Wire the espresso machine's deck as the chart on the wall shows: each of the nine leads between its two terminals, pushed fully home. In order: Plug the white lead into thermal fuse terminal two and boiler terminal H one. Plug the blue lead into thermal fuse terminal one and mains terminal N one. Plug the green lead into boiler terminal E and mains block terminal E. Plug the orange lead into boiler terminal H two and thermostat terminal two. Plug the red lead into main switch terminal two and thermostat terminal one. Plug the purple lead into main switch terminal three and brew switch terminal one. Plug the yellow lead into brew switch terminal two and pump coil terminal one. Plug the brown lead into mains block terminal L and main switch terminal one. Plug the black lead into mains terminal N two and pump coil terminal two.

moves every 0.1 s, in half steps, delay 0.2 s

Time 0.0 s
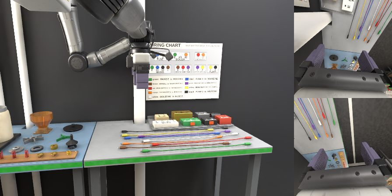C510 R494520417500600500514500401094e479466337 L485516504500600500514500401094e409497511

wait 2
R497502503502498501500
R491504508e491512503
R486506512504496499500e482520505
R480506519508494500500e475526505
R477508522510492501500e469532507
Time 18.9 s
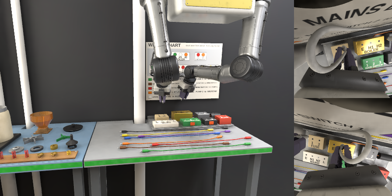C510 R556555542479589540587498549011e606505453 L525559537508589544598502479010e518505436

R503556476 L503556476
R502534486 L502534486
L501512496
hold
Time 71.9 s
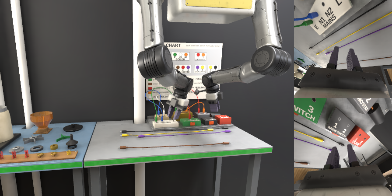C510 R598565508527595512552475581026e616497430 L531568483471596504573525437025e507499414

R518488468484480470500 L447480483476520524500
R518492470484482470500 L447484483476520524500
R518498470485482468500 L447488483477518526500
R515504471485480468500 L447498483477518526500
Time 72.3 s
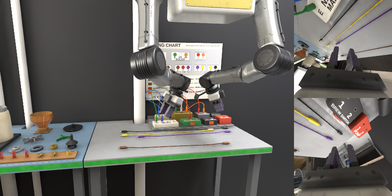C510 R602562501546588507534475591026e617497429 L520563479454588493559525423025e501499416

R517510474484480470500 L449506482475520526500e487502507
R516518476484482470500 L449514482475520526500e507498498
R515524478484482470500 L453520483478518524500e518498495
R513530479484480470500 L453528483478518524500e509502505
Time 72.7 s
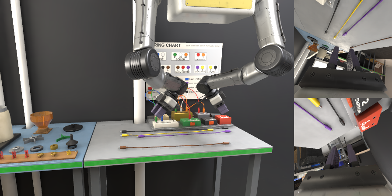C510 R605563495564576506515480597026e618497429 L509563476437576487542520412025e496500418

R510536480484480470500 L453534483478520524500e507506511
R508538482484480470500 L454538486477520526500e510506514
R507536483486482471500 L460538487476520524500e506510521
R504532487487484475500 L467532492479516521500
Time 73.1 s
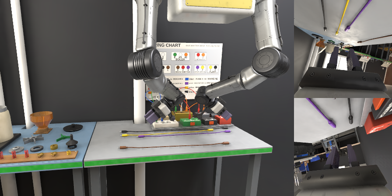C510 R608571490580559509495491599026e618500435 L497571472420559485525509404025e499501419

R502524492489488480500 L475524494484512516500
R501514496495492490500 L486512498493508508500
hold
R500500500500500500500 L501500498500500500500
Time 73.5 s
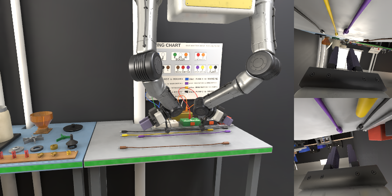C510 R609576488587547513486500599026e615502439 L492576471413547487515501401025e499502423

L500500500
hold
hold
R499526502500500500491 L499526502500500500491
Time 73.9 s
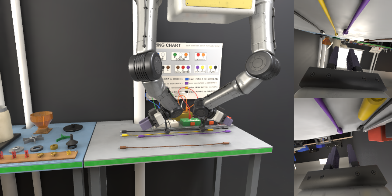C510 R609576488587547513485500599026e615502440 L492576471413547487515500401025e498503423

R499548504 L499548504
R498550508 L500550508
R497538503 L501538504
R498520499 L500522500
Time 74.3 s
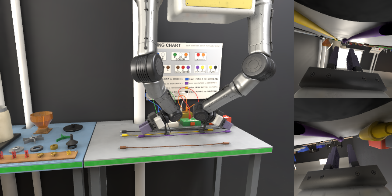C510 R609582489587547513485500599026e613503443 L492582471412546487515500401021e500504426

L501508498
hold
R500500500500500500483 L502500501500500500483
hold
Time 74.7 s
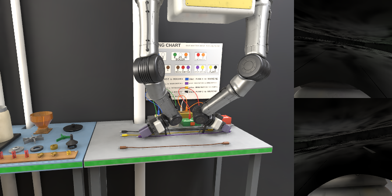C510 R608586489587547513485500599017e611504447 L492586471413547487515500401016e502505430

hold
hold
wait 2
R499478497501502504500 L504476499503496497500
R497454495503506509500 L511450497507494492500
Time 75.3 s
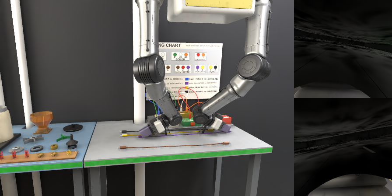C510 R608586489587547513485500599011e611504447 L492586472412547487515500401010e502505430

R501438490507512517500 L515436492513488485500
R507434490514516523500 L514432490519484481500
R509430492514518528500 L516428495522482477500
R508430494514518528500 L516428495524482476500
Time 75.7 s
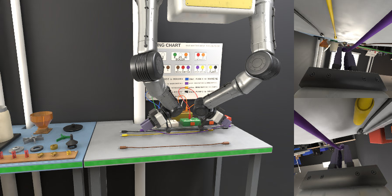C510 R608576488583555510492495600011e615502440 L494576471418555485521506402010e500502423

R504428495514518528500 L520428498524480476500
R503428497516520528500 L521426500524480478500
R502426501516520528500 L524424503522480477500
R499428502514518528500 L525426506522482476500
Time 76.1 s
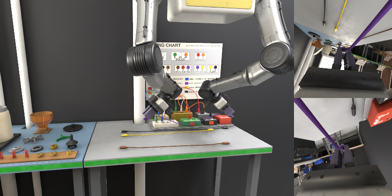C510 R609561487571570506507484598011e621495427 L498561470431571486537517408010e498496410

R498434506514518529500 L534434513524482476500
R499442510516520530500 L545444518524480476500
R501456517516520528500 L561460527522480476500
R502468521514518528500 L571472535522480476500
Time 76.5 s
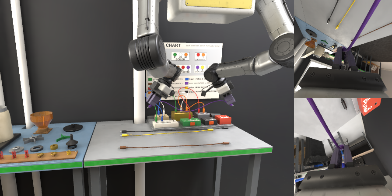C510 R609547487555583506525477594011e624489417 L505546472446584490552524418010e500491402

R502482528514518529500 L583486543522480476500
R504494533514518529500 L594496548524480476500
R505500537516520530500 L597502553524482476500
R505500539516520530500 L598502554524482476500
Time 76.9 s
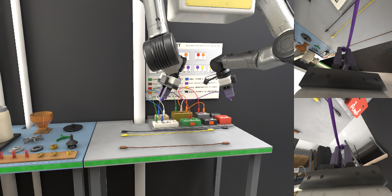C510 R609541493535593509545474586011e625486414 L523541481465594499570526433010e515491404

R505500539514518529500 L598498556522482476500
R504498541514518528500 L599496558523482474500e535512534
R504496541514518528500 L595494559525482474500e512520542
R502494540514516528500 L592496556524480476500e500526546
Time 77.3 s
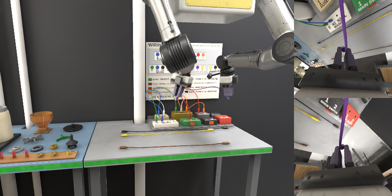C510 R610541500519597515559477577011e626487416 L541541491479597510580523445010e525492408

R505498539514516528500 L586508552522480476500e497524543
R503506539514518528500 L578526545523482474500e487522540
R495526530514518529500 L563552534523482474500e486516525
R488546517514518529500 L550576522522482476500e490508512
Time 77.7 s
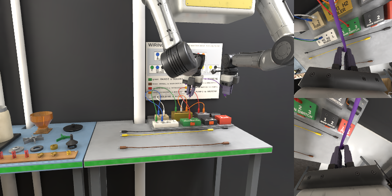C510 R611541509502597524573483566011e627489418 L560542503494597525591516461010e527497417

R482570505514518529500 L538596512522482476500
R476584497514518528500 L527604508522484477500
R477580493513516525500 L511600512516488484500
R483564493511514520500 L502586520509494490500
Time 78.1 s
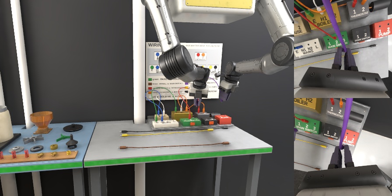C510 R608554512483592536585495553011e626489418 L571561508507590542597504477010e525499422

R493536496 L497554537
L493524544
R498502499500500500500 L492504531
R500500500 L497502510
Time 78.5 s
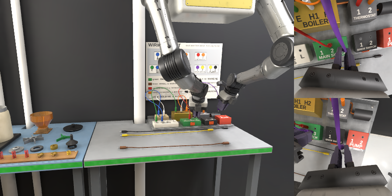C510 R605563511478588542588500547011e626489418 L572573514509588546598500480010e525501428

L499500497500500500500
hold
L500500500
hold
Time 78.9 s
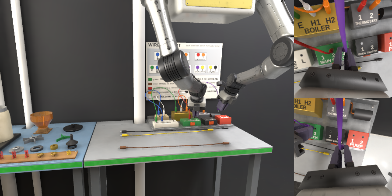C510 R605563512478588542588500547011e626489418 L571573516510588546598500480010e525502431

hold
hold
hold
hold
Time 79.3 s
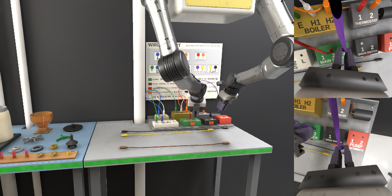C510 R605563512478588542588500547011e626489418 L571573516510588546598500480010e525502431

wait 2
L500506500
L500510500
L500512500
L498514499
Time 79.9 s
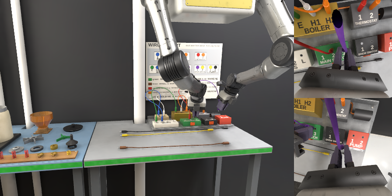C510 R605563512478588542588500547011e626489418 L571574516510588546598500480010e525502431

L499516497
L497518495
L498520493
L498522493
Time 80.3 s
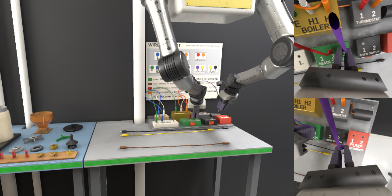C510 R605563512478588542588500547011e626489418 L571576516510588547598500480010e525503432

hold
L497512495
hold
hold
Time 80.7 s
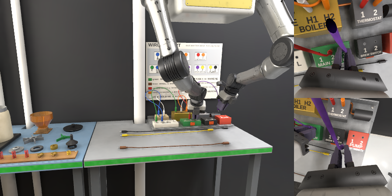C510 R605563512478588542588500547011e626489418 L571578516510587548598500480010e525503432

hold
L499506497
L500502500496500501510
hold
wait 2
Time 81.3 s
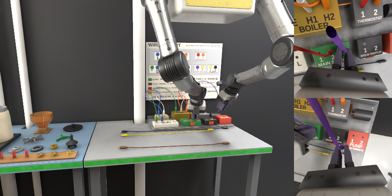C510 R605563512478588542588500547011e626489418 L571578516510588547598500480010e525503433

hold
L500500500
L499496496
L495488477
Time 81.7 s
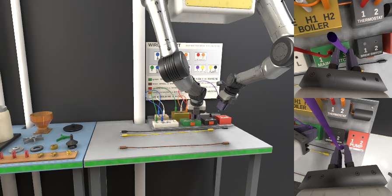C510 R605563512478588542588500547011e626489418 L571578516510588546598500480020e525503433

R496502499 L489476455
R478506497 L475458438
R457512497e458504501 L463442436e457478422
R434520498e438506504 L445430456e447480433
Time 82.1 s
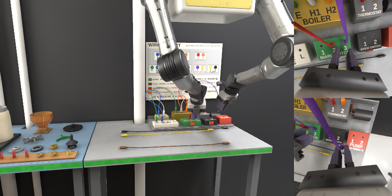C510 R605563511478588541588500547011e626489418 L569574510510588546598500480020e524502428

R425528500e434506511 L436426478e445484449
R444538512e453514523 L442434492e452488466
R471544525e479524535 L455448496e463492478
R491532537e492526539 L475470499
